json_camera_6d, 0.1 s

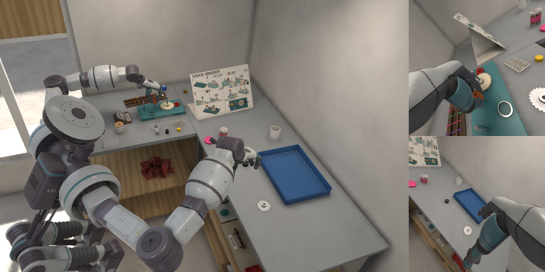R 163 153 1466, -4 75 66, 78 -39 49, 119, tips 21 -14 152, 30 130 154, 6 130 155. L -328 -236 2214, -3 75 67, -87 31 -39, 13, tips 21 -41 152, 34 -74 154, 9 -76 154. Base. Camera 1387, 4 -75 -66
{"right": {"position": [0.163, 0.153, 1.466], "rotation": [-0.626, -0.532, 0.570, 0.778, -0.389, 0.492], "gripper": 0.119, "thumb": [0.021, -0.014, 0.152], "index": [0.030, 0.130, 0.154], "middle": [0.006, 0.130, 0.155]}, "left": {"position": [-0.328, -0.236, 2.214], "rotation": [0.496, 0.589, -0.638, -0.868, 0.312, -0.387], "gripper": 0.013, "thumb": [0.021, -0.041, 0.152], "index": [0.034, -0.074, 0.154], "middle": [0.009, -0.076, 0.154]}, "base": [0.000, 0.000, 0.000]}

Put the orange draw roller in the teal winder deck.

{"right": {"position": [0.163, 0.153, 1.466], "rotation": [-0.626, -0.532, 0.570, 0.778, -0.389, 0.493], "gripper": 0.119, "thumb": [0.021, -0.014, 0.152], "index": [0.030, 0.130, 0.154], "middle": [0.006, 0.130, 0.155]}, "left": {"position": [-0.327, -0.231, 2.216], "rotation": [0.496, 0.588, -0.638, -0.868, 0.312, -0.387], "gripper": 0.000, "thumb": [0.022, -0.051, 0.149], "index": [0.032, -0.068, 0.153], "middle": [0.009, -0.070, 0.152]}, "base": [0.000, 0.000, 0.000]}
